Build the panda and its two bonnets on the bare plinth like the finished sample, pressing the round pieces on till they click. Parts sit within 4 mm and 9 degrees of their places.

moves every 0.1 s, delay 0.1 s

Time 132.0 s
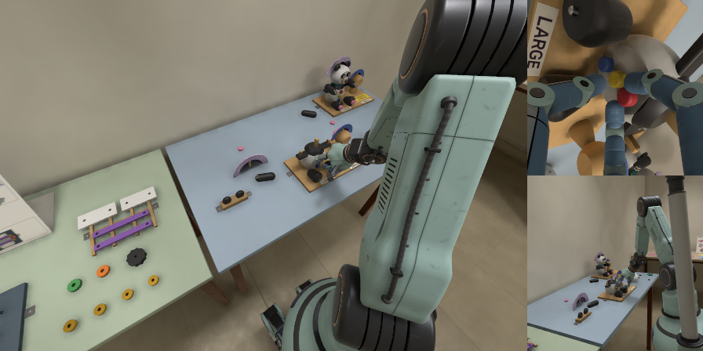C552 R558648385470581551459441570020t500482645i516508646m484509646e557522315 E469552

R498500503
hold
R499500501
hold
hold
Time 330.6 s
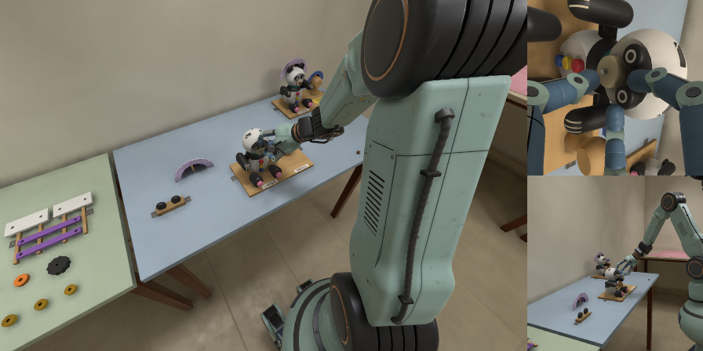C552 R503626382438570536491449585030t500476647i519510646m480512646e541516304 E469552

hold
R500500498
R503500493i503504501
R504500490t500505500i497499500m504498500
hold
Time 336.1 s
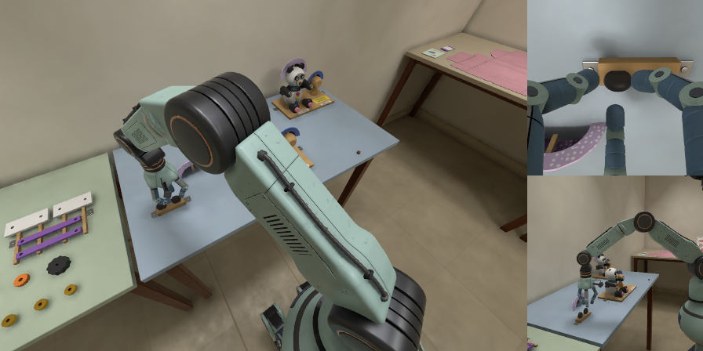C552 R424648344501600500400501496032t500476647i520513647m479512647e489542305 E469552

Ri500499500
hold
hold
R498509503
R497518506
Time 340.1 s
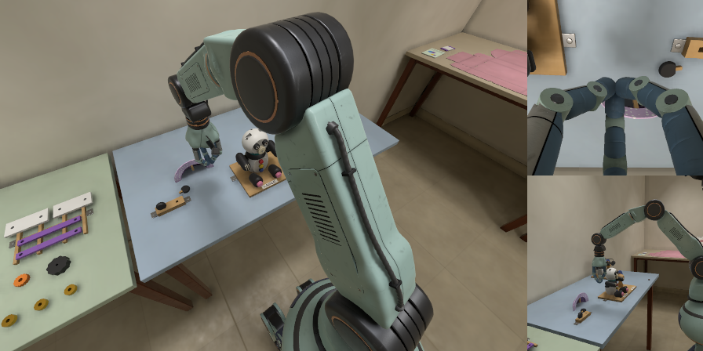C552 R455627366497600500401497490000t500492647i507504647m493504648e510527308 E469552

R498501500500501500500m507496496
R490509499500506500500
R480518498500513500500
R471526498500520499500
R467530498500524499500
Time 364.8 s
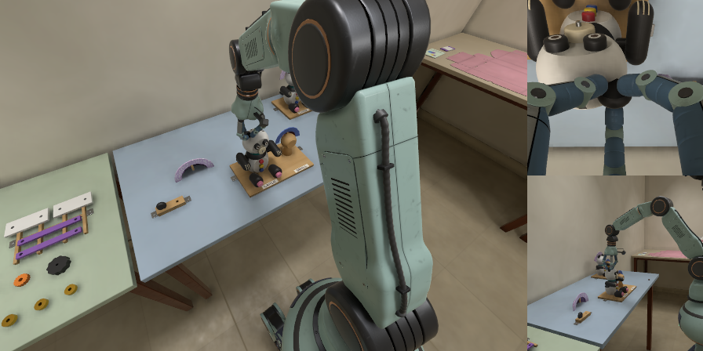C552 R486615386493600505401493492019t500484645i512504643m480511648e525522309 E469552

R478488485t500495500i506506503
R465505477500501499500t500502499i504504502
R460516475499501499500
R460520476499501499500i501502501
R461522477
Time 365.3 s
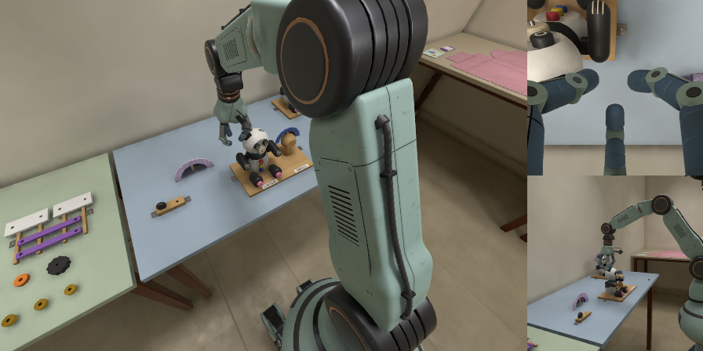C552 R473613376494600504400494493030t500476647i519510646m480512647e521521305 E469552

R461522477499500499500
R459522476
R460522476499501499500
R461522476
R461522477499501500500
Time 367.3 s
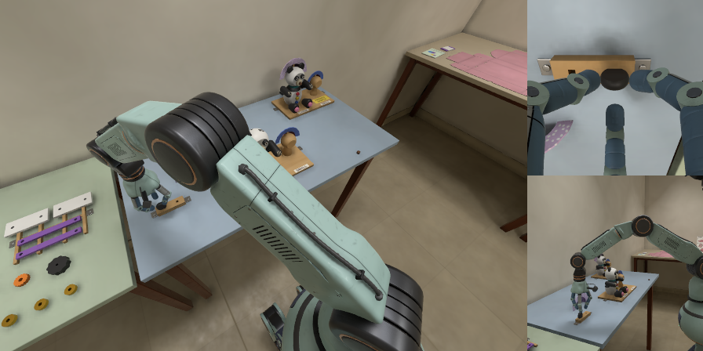C552 R412649337500600500400500496030t500477647i519512647m480512647e482548303 E469552

R499515502t500505500i495497500m505497500
R500509500
R500504500t500505500i495497500
Rt500505500i495497500m505497500
Rt500505500i495497500m505497500
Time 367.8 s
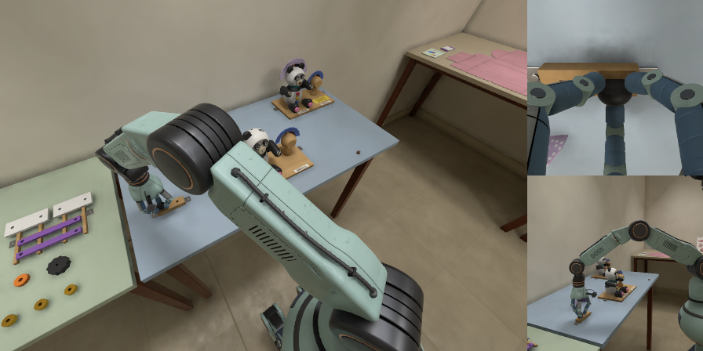C552 R412656338500600499400500496020t500482647i515509647m484509647e480552304 E469552

Rt500505500i497498500m501500500
Rt500505498i493496496m508496496
Rt500510494i486492491m515491490
Rt500513492i481490487m521487486
Ri484495491m520486486
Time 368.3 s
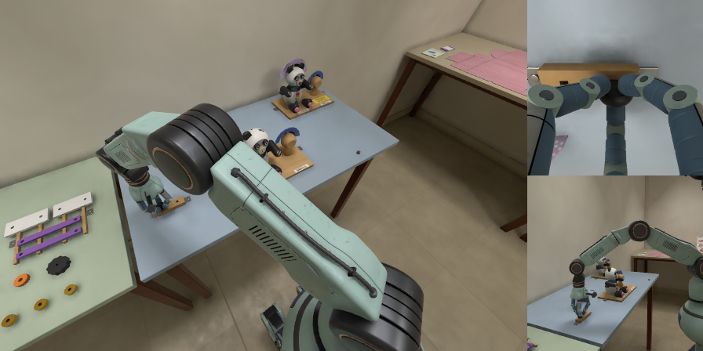C552 R412656338500600499400500496011t500487646i510504645m486509647e480552304 E469552

Ri487501494m519487487
R501497499t500509495i488502495m518486488
R501494500i488503495
R500492500i487503495
R500491500
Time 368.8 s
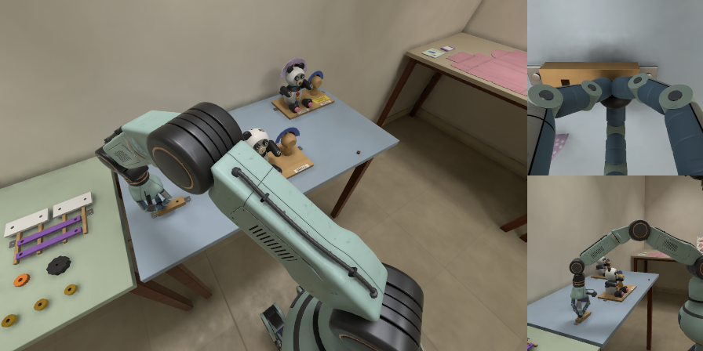C552 R412655338500600500400500496007t500489644i507500643m486509646e480551304 E469552

R500490500i487504495m518485487
R500491500
R500495500i487506495m518484487
hold
hold
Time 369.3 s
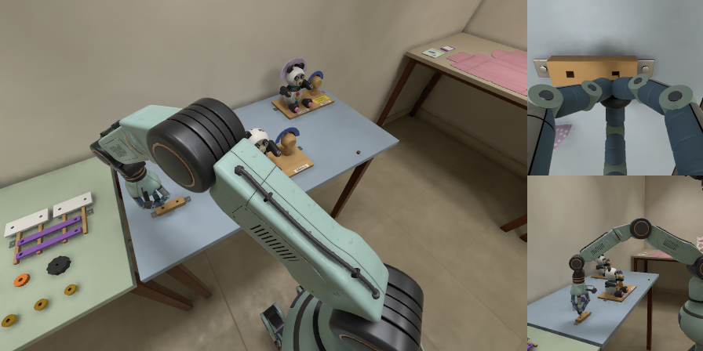C552 R412651338500600499400500496007t500490644i507501643m485509647e481550303 E469552

R502485501t500509495i488495492m520489488
R505469503
R513460508
R520458512
R524458515500499501500
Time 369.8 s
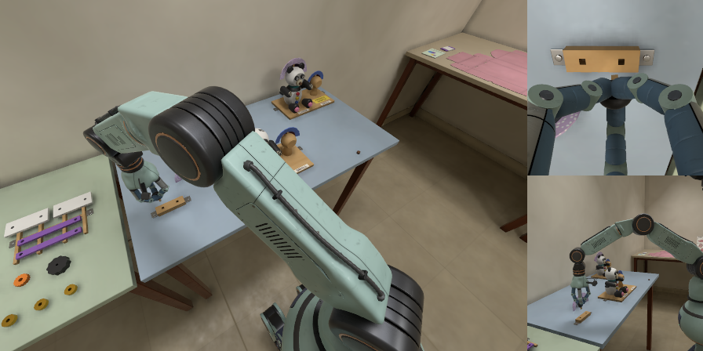C552 R415640340500600500400500496007t500490644i507500643m486509646e485544303 E469552

R526458516i487498493m518487489
R527458516
R527459516501500500500
R528461517501499500500
R531463519
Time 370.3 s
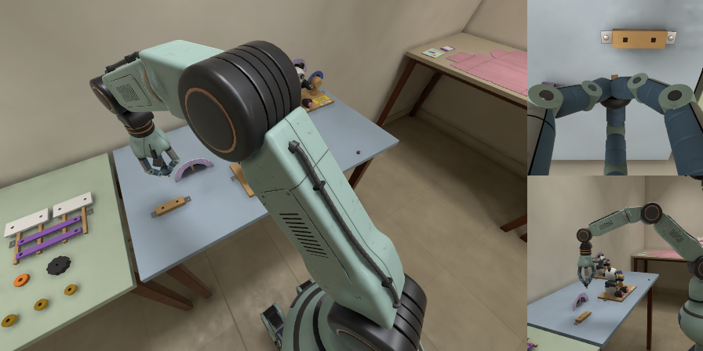C552 R429617349498600500400498495007t500490644i507500643m486509646e499531302 E469552

R535469521
R539477523500499500500i486499493m518486488
R542486525
R543493526
R543498527501499500500
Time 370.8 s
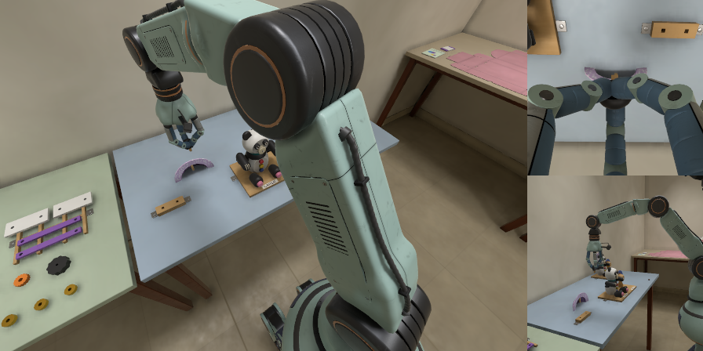C552 R448602362498600501400498493007t500490644i507500643m486509646e511523302 E469552

R544500527
R545500526
R544500526501500500500
R544501527501499500500
R545500527
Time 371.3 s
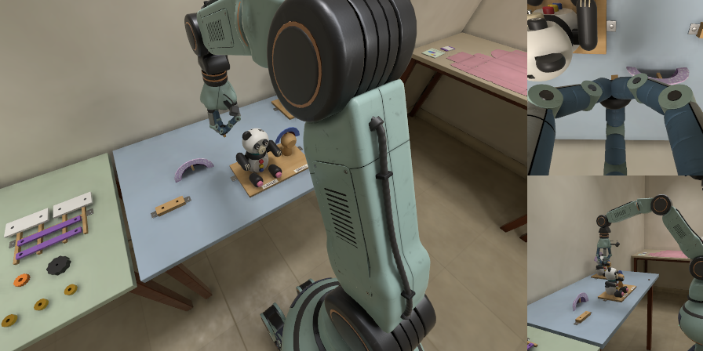C552 R472601377497600502400497492007t500490644i507500643m486509646e521521305 E469552

R544500527i486500493m518485488
R543501526501499500500
R540504524
R535507520
R520516512
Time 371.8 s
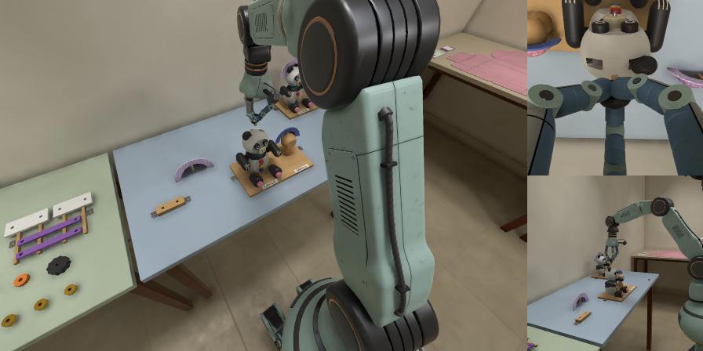C552 R496602392496600503401496490006t500490644i507500643m485508647e528522311 E469552

R506522505
R499516501
hold
hold
hold
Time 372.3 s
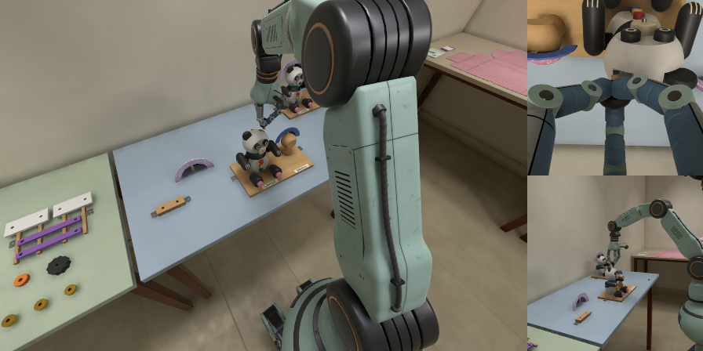C552 R501609396496600503401497491006t500490644i507500643m485508647e529524314 E469552

R498503499502501501500i486501493
R497506499504501501500
R498505499
R499505500
R500505500
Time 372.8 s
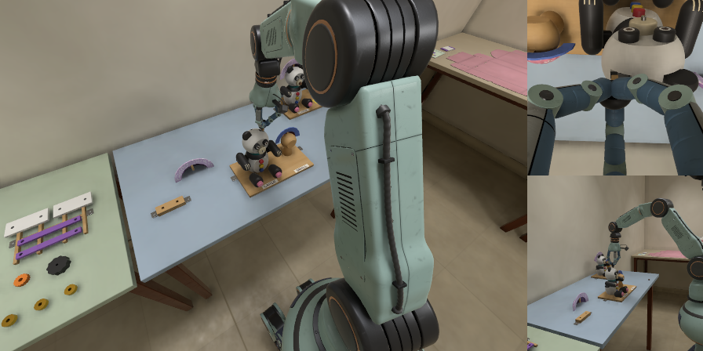C552 R500611395496600506400496491006t500490644i507500643m485508647e529523313 E469552

R500504500
R500503500
R500503500
hold
hold
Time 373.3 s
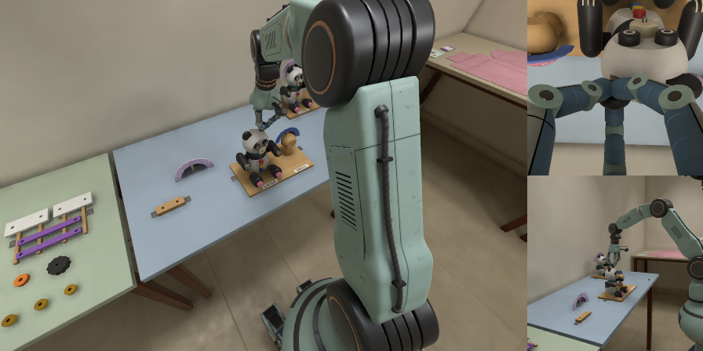C552 R500613395496600506400496491006t500490644i507500643m485508647e529523313 E469552

hold
R500502500
R500505500
R500506500
R500505500t500507496i489501495m514489491
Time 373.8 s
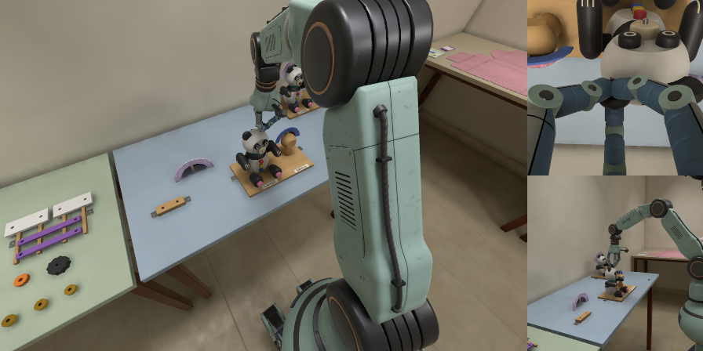C552 R500615395496600506400496491006t500490644i507500643m485508647e529524314 E469552

Rt500502499i496500499m505496498
Rt500499500i501501500m499500500
Rt500497500i503502500m498501500
Rt500496500i504502500m497502500
Ri503502500
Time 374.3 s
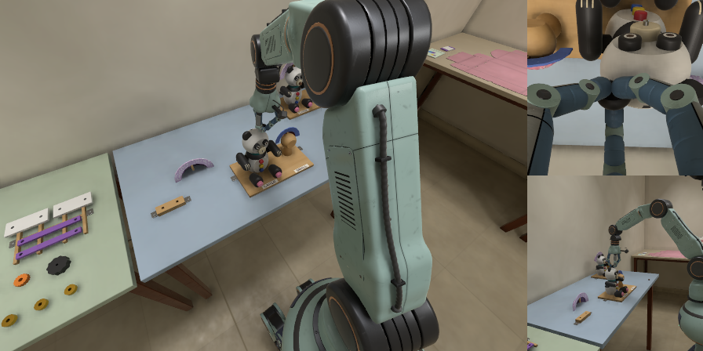C552 R500616395496600506400496491011t500487644i509501643m482509647e529524314 E469552

hold
Rt500497501i505505502m501500499
Rt500496502i506506503
Rt500496502i505506503
Rt500497501i504504502
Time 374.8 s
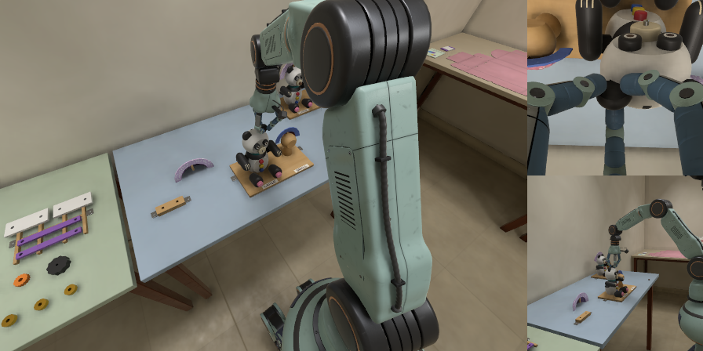C552 R500616395496600506400496491020t500482646i514506645m482510646e529524314 E469552

Ri504504502
Ri504504502
R499498499t500496500i507507502m497502500
R498487498i509508502
R494475497i508507502
R479476494i502501500
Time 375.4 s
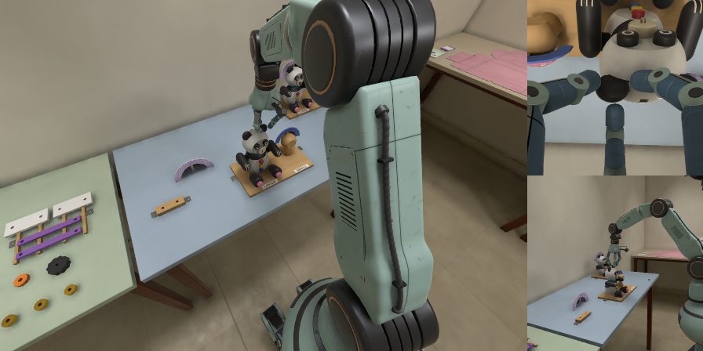C552 R499612395496600506400496491032t500477646i521513647m480511646e529523313 E469552

R464485491499501500500i499498500
R454496491499501499500
R452506492499500499500i498499500
R452512491498501500500
R454515491
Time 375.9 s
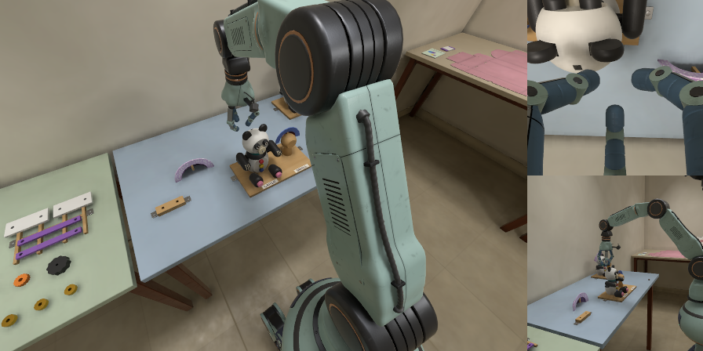C552 R478608389497600505400497492032t500476646i521512647m479512646e522525312 E469552

R454516491499500500500
R454518491499500499500
R455521491499501499500
R458524492499501500500
R461528493499501500500
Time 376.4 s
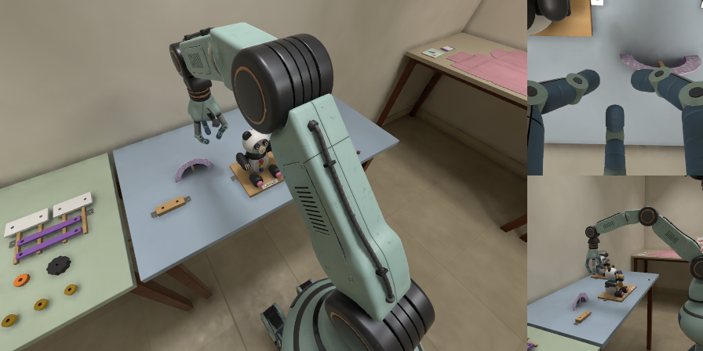C552 R453618384499600503400499494032t500476646i521512647m479512646e508534316 E469552

R463531493499500500500
R466532493499500500500
R471531494
R477527496499501500500
R483520497
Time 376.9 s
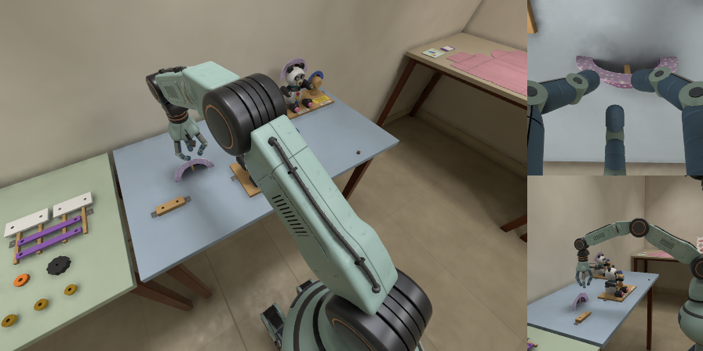C552 R435635380500600501400500495032t500476646i521512647m479512646e495549319 E469552

R491511498
R497504499
hold
hold
R498505504
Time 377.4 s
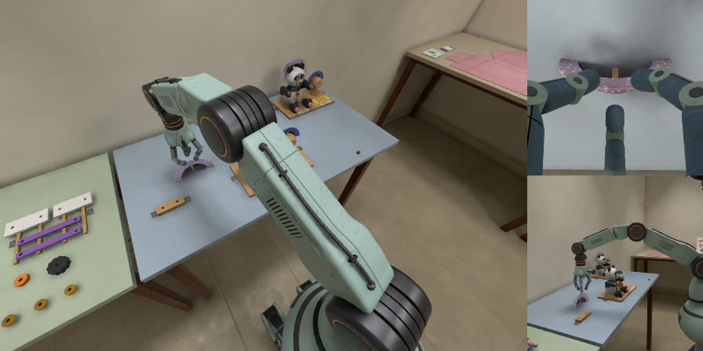C552 R432639379500600500400500495032t500476646i521512647m479512646e492554320 E469552

R496510507500499500500
R495515506
R497516504
R499513502
R500509501t500504500i495497500m504498500
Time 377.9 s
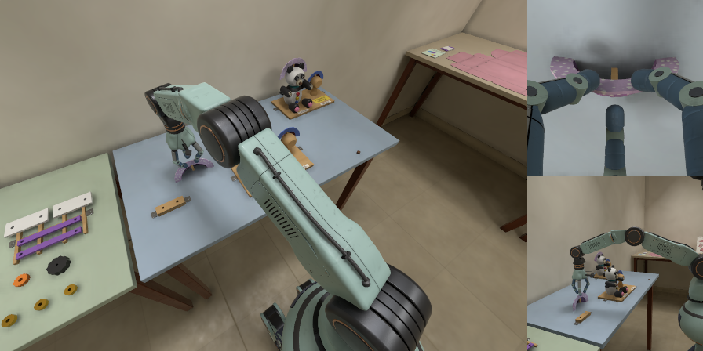C552 R430645381500600500400500494032t500476646i521512647m479512646e490560323 E469552

R500506500
R500503500t500504500m504498500
Rt500504500i495497499m504498500
Rt500504500i495497499m504498500
Rt500504500i496497500m504498500
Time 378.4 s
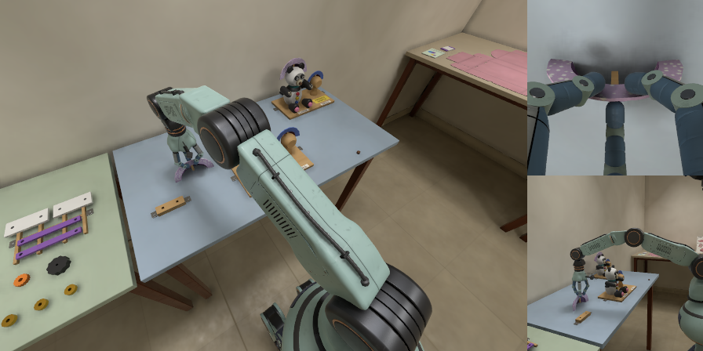C552 R430647381500600500400500494019t500482646i514509646m484509646e490561323 E469552

Rt500504500i497498500m504498500
Rt500504500i496498500m504498500
Rt500504500i496498500m504498500
Rt500504500i496498500m504497500
Rt500504500i496497500m504497500
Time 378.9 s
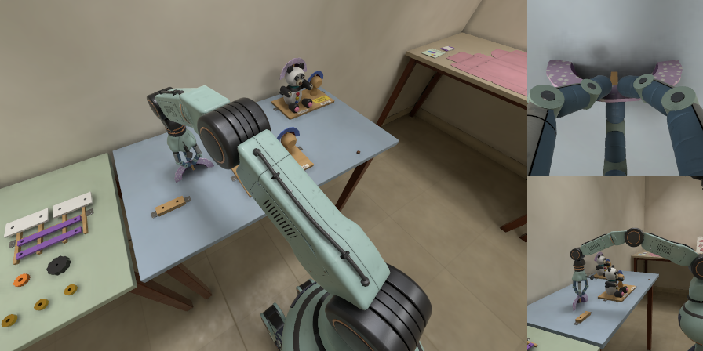C552 R430647381500600500400500494007t500488646i509506647m489506647e490561323 E469552

Rt500505500i495497500m500500499
Rt500505500m500500499
R500499500t500506499
R500497500t500505496i491495494m510494495
R500493500t500511493i484491489m518490490
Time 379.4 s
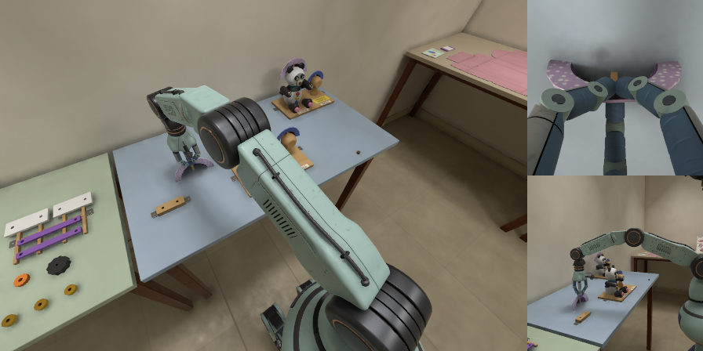C552 R430647381500600500400500494003t500493647i507504648m488507647e490561323 E469552

R500492500t500515490i479487483m523487485
R500495500i480488485
R500498500i480489485
hold
hold
R502484500
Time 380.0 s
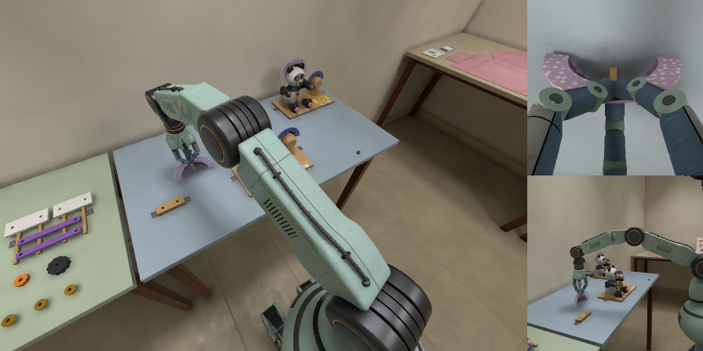C552 R430645381500600500400500494000t500493646i505503646m491505646e490560323 E469552

R505467501
R510456502501499501500
R515452502
R518449502501499501500
R519449503501499501500
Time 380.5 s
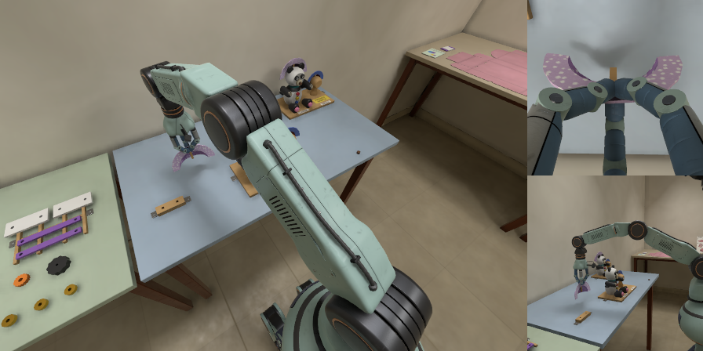C552 R434627382499600501400499494000t500493646i505503646m491505646e495550320 E469552

R520450503501499501500
R521451503501499501500
R524453504501499501500
R530457505502499501500
R539468506
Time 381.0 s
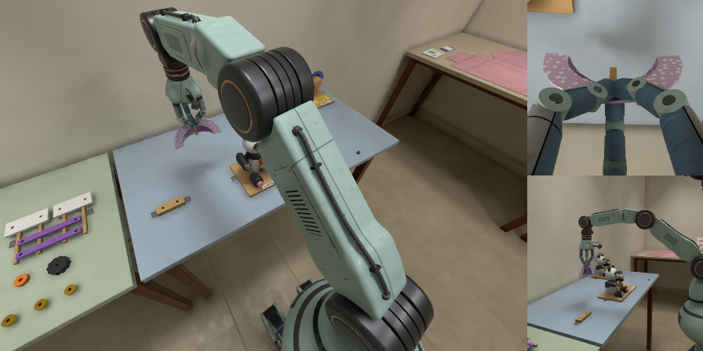C552 R445600384496600504400496491000t500493646i505503646m491505646e504537316 E469552

R546478507501499500500
R550489508501498501500
R553497508502498501500
R553500508
R552502508501499500500
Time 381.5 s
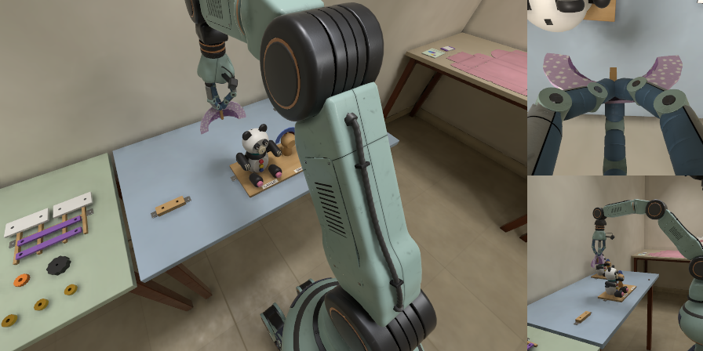C552 R470590389493600507401494489000t500493646i505503646m491505646e519525311 E469552

R544510507501499501500
R535518506
R519524504501500500500
R504525503
R498516501
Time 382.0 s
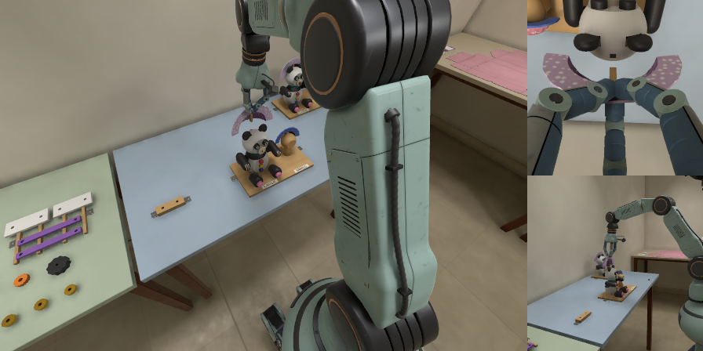C552 R491597393492599508401493487000t500493646i505503646m491505646e528521309 E469552

hold
R500500500
R500500500
hold
R499503499501500500500
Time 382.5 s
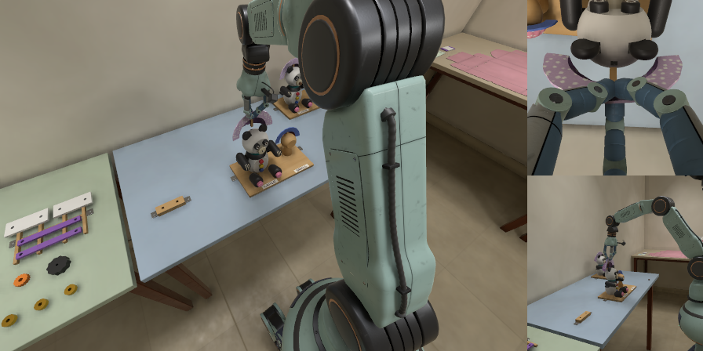C552 R491601394492599509401493487000t500493646i505503646m491505646e527521309 E469552

R500506499
R500507499
R500506500
R500504500
R500504500
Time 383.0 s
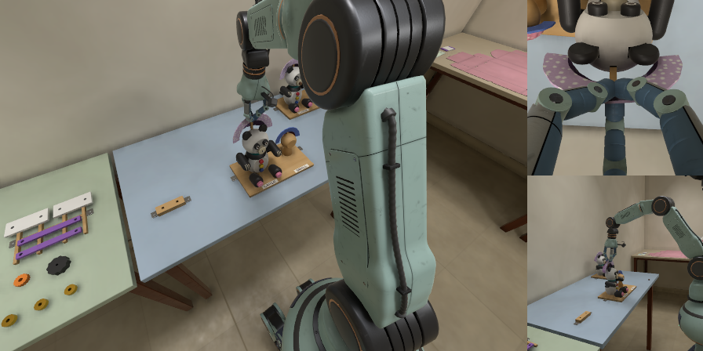C552 R491604393492599509401493487000t500493646i505503646m491505646e527521309 E469552

R500503500
R500503500
hold
hold
hold
